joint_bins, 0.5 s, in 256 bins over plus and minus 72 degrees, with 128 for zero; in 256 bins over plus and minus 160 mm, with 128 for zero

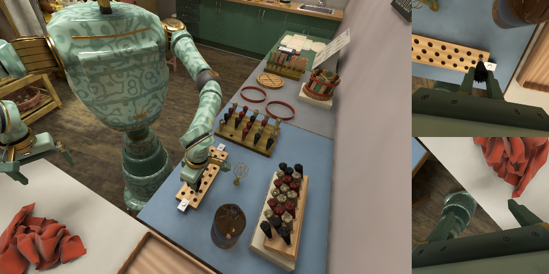R joints 118 83 -120 135 -123 100 -159, 313 -342 206, 1 0 -100, 0 -100 0, 110. L joints 79 1 -74 50 105 -113 110, 567 28 155, 0 1 -100, 45 -89 -1, 24. Torso joints 414. Base. Camera 827 -158 710, -54 44 -72, 57 82 6

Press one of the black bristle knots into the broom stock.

128 128 128 128 128 128 128 255 125 124 128 119 121 136 120 0 128 128 128 128
